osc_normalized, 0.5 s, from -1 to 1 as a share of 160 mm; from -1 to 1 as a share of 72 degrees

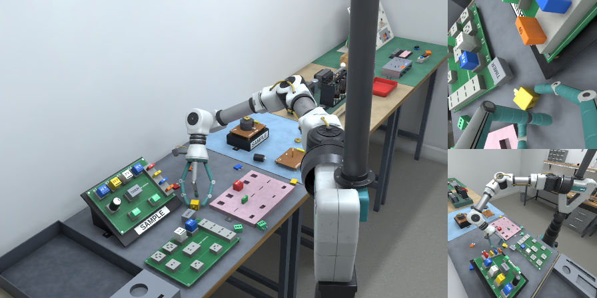R 449 -449 26, -2 61 -79, 1 -79 -61, 53, tips 0 41 169, 25 14 200, -25 14 200. Base. Camera 147 977 1118, 12 -85 -52, -99 -13 -2

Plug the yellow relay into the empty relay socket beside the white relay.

[0.004, -0.008, -0.002, 0.055, 0.000, -0.006, 0.40, 0.000, 0.000, 0.000, 0.000, 0.000, 0.000, 0.000, 0.000, 0.000, 0.000, 0.000, 0.000]
